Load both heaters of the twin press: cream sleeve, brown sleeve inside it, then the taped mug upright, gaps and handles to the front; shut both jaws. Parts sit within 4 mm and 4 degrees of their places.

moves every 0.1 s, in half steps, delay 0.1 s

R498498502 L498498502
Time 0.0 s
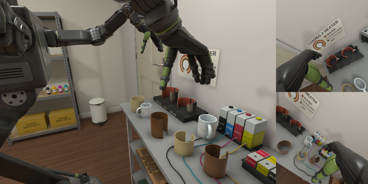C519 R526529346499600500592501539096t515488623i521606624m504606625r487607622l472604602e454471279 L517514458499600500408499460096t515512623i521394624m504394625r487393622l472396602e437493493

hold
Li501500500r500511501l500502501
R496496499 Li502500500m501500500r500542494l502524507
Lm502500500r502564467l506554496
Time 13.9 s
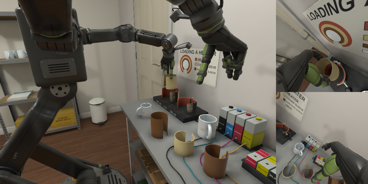C519 R553529353499600500595501532096t515488623i524605624m506606625r490540567l479539559e475471292 L546553477502600500491500400073t515498624i524410625m506410625r490458558l478459552e481491495

L495500512498496502500
L496500508
hold
hold
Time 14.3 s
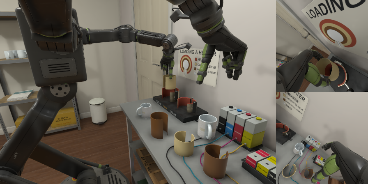C519 R553529353499600500595501532096t515488623i524605624m506606625r490540567l479539559e475471292 L545554479500600498493498400073t515498624i524410625m506410625r490458558l478459552e481492496

hold
L498502500504502500500
L498508498506502498500
L498514496
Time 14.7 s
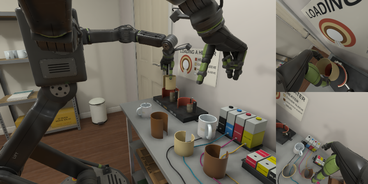C519 R553529353499600500595501532096t515488623i524605624m506606625r490540567l479539559e475471292 L545554479500600500492500400073t515498624i524410625m506410625r490458558l478459552e481492496

L498522498
L498536502e505514490
L496550502
L496552502
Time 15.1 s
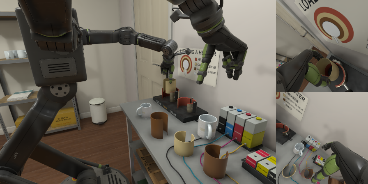C519 R553529353499600500595501532096t515488623i524605624m506606625r490540567l479539559e476471292 L546560478501600500492501400073t515498624i524410625m506410625r490458558l478459552e481494495

L496548502
L498534502
L498522502
L498508502
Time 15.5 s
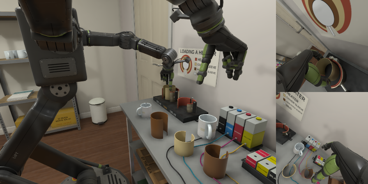C519 R553529353499600500595501532096t515488623i524605624m506606625r490540567l479539559e476471292 L546571479501600501492501400073t515498624i524410625m506410625r490458558l478459552e482500493

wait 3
Lt500494500i499502500m500502500
Lt500498500i500501500m500501500
Lt500501500i500499500m500499500
Lt500503500i500497500m500497500
Lt500505500i500495500m500495500
Lt500509500i500491500m500489500r500500502l500500502
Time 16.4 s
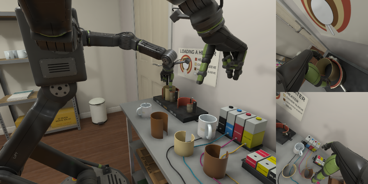C519 R553529353499600500595501532096t515488623i524605624m506606625r490540567l479539559e476471292 L546572479501600501492501400075t515499624i524409625m506409625r490458558l478459552e482501493

Lt500506500i500492500m500492500l500501503
Lr500501506l500501503
Ll500501502
Lr500501505l501502503
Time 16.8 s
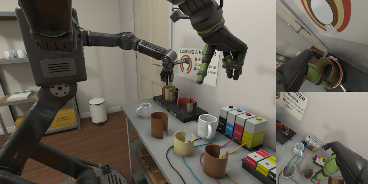C519 R553529353499600500595501532096t515488623i524605624m506606625r490540567l479539559e476471292 L546572479501600501492501400093t515507624i524399625m506399625r490459561l478459555e482501493

Ll501502503
Ll501501504
Ll500500502
hold
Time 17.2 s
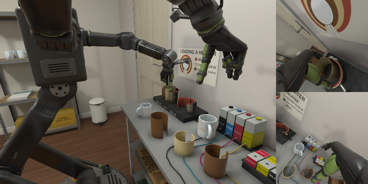C519 R553529353499600500595501532096t515488623i524605624m506606625r490540567l479539559e476471292 L546572479501600500492501400093t515507624i524399625m506399625r490460566l479462559e482501493

R492498504
R481498511500498502500e500526492
R467498520500494502500e501554486
R457496519500494502500e495570482
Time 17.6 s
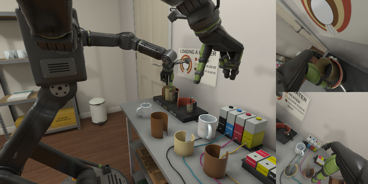C519 R550529355498600500594502533096t515488623i524605624m506606625r490540567l479539559e475473291 L546572479501600500492501400093t515507624i524399625m506399625r490460566l479461559e482501493

R451492513e493580484
R450488505
R456486495500502498500
R464488492500504496500
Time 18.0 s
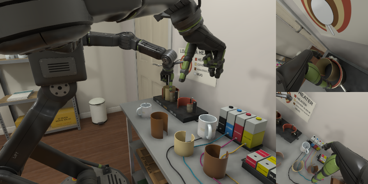C519 R540528357498600500594502535096t515488623i524605624m506606625r490540567l479539559e474490287 L546572479501600500492501400093t515507624i524399625m506399625r490460566l479461559e482501493

R476492493e492542500
R488496495498502500500e494510498
R494496500
hold
